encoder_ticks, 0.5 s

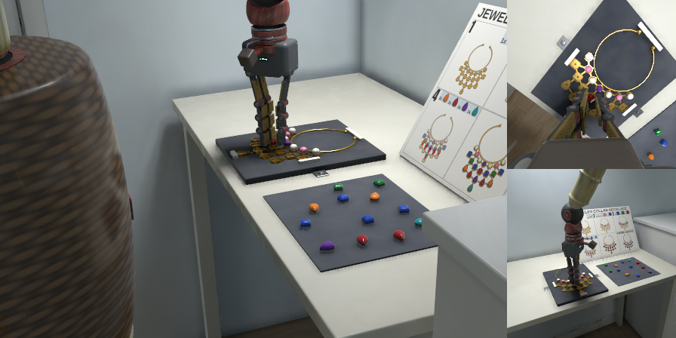R joints -33 50 32 67 0 31 -3, 580 353 824, 0 0 -100, 59 -81 0, 14. Torso joints 373. Camera 57 -674 1246, 39 83 -39, 89 -44 -6
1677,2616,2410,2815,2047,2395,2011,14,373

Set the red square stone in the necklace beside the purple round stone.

1677,2625,2411,2809,2047,2390,2011,0,373
